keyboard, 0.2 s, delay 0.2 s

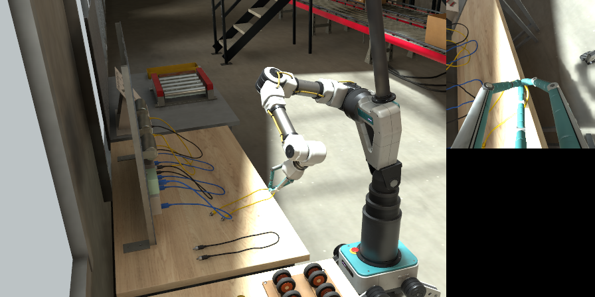R 129 972 1655, -48 74 47, 51 67 -53, 0, tips 0 -2 201, 6 4 201, -5 4 201. Base. Camera 986, -3 43 90, 100 7 0

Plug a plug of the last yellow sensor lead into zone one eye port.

> d1 w1 z12
